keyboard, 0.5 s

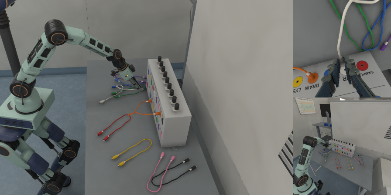R 5 1035 1334, 52 85 9, -15 0 99, 13. Base. Camera 1972, 3 64 77, 100 -5 0

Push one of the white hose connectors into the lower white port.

> d7 f3 w1 x6
